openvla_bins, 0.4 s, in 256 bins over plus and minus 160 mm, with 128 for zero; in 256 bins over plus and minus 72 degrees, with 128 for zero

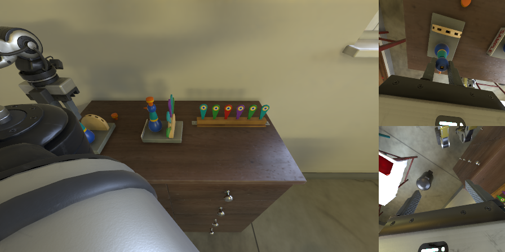R 308 101 30, 0 72 69, -71 -48 51, 110. L -378 -32 468, 0 72 69, 100 2 -2, 29. Base. Head 45 44. Camera 446, 0 -72 -69

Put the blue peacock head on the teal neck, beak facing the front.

128 128 128 128 128 128 255 128 134 133 128 128 128 0 128 128 128 128 128
